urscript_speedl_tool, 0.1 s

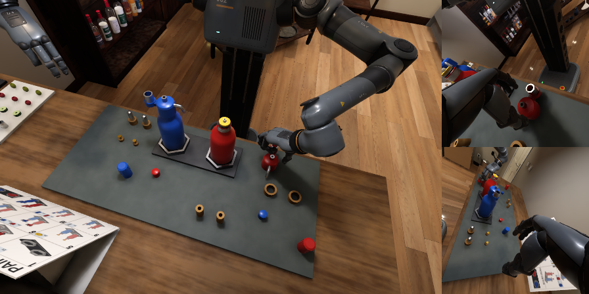R -445 397 527, 0 100 0, 68 0 -73, 68, tips 17 4 123, 27 89 125, 6 89 124, -13 40 67. L 201 602 386, 0 100 0, 67 0 -75, 67, tips 16 -5 123, 27 -88 124, 6 -88 125, -13 -41 66. Base. Camera 704, 3 83 55, 100 -4 0

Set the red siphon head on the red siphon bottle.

speedl(in_tool([0.000, 0.000, 0.000, 0.00, 0.00, 0.00]), a=5) # right
rq_move(75) # right
set_thumb([0.000, 0.000, 0.000]) # right
set_index([0.000, 0.000, 0.000]) # right
set_middle([0.000, 0.000, 0.000]) # right
set_ring([0.000, 0.000, 0.000]) # right
speedl(in_tool([0.007, 0.005, 0.124, 0.00, 0.00, 0.00]), a=5) # left
rq_move(79) # left
set_thumb([0.000, 0.000, 0.000]) # left
set_index([0.000, 0.000, 0.000]) # left
set_middle([0.000, 0.000, 0.000]) # left
set_ring([0.000, 0.000, 0.000]) # left
set_base([0.000, 0.000, 0.00])
